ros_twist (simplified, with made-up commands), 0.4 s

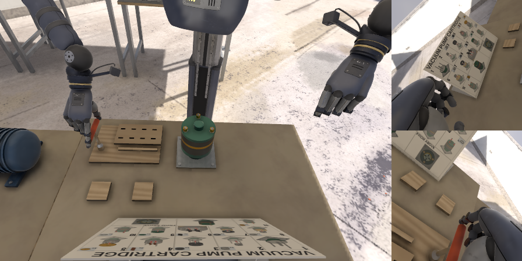R 489 -253 952, -1 0 -100, 97 25 -1, 71, tips 15 -12 123, 15 105 124, 6 43 74, -10 40 66, -21 39 59. L 418 370 1150, 1 0 -100, -91 42 -1, 15, tips 17 -26 106, 17 -68 108, 7 -44 74, -10 -40 66, -21 -39 59. Base. Camera 865 143 1490, -65 -11 -75, -23 97 6

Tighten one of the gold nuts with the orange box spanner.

right_twist: {linear: {x: 0.000, y: 0.000, z: 0.000}, angular: {x: 0.00, y: 0.00, z: 0.00}}
right_gripper: {position: 0.046}
right_thumb: {thumb_x: 0.000, thumb_y: 0.025, thumb_z: 0.005}
right_index: {index_x: 0.000, index_y: -0.025, index_z: 0.005}
right_middle: {middle_x: 0.000, middle_y: 0.000, middle_z: 0.000}
right_ring: {ring_x: 0.000, ring_y: 0.000, ring_z: 0.000}
right_little: {little_x: 0.000, little_y: 0.000, little_z: 0.000}
left_twist: {linear: {x: 0.000, y: 0.000, z: 0.000}, angular: {x: 0.00, y: 0.00, z: 0.00}}
left_gripper: {position: 0.015}
left_thumb: {thumb_x: 0.000, thumb_y: 0.000, thumb_z: 0.000}
left_index: {index_x: 0.000, index_y: 0.000, index_z: 0.000}
left_middle: {middle_x: 0.000, middle_y: 0.000, middle_z: 0.000}
left_ring: {ring_x: 0.000, ring_y: 0.000, ring_z: 0.000}
left_little: {little_x: 0.000, little_y: 0.000, little_z: 0.000}
cmd_vel: {linear: {x: 0.000, y: 0.000}, angular: {z: 0.000}}
